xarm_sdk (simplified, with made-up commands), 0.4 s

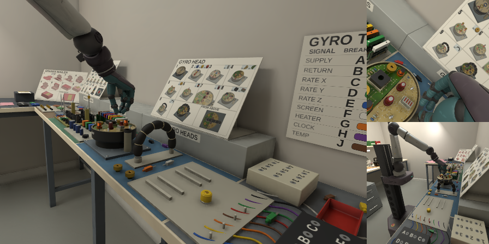R 531 54 955, -1 -1 -100, 100 7 -1, 5, tips 15 37 125, 23 56 125, 6 56 125, -10 41 66, -22 39 59. Base. Camera 165 -587 1081, 72 66 -21, 68 -73 7
arm.set_servo_cartesian([531.3, 54.2, 954.5, -179.2, 0.3, 93.9])
arm.set_gripper_position(42)
arm.move_thumb(15.2, 36.7, 124.7)
arm.move_index(23.3, 56.4, 125.4)
arm.move_middle(6.4, 56.5, 125.2)
arm.move_ring(-9.9, 40.6, 65.6)
arm.move_little(-21.6, 39.5, 59.0)
base.move(0.0, 0.0, 0.0)

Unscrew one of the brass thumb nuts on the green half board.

arm.set_servo_cartesian([549.3, 81.8, 952.4, -179.9, 0.4, 60.0])
arm.set_gripper_position(43)
arm.move_thumb(15.3, 36.6, 124.2)
arm.move_index(23.3, 56.2, 125.0)
arm.move_middle(6.4, 56.1, 125.3)
arm.move_ring(-9.9, 40.6, 65.9)
arm.move_little(-21.3, 39.6, 58.5)
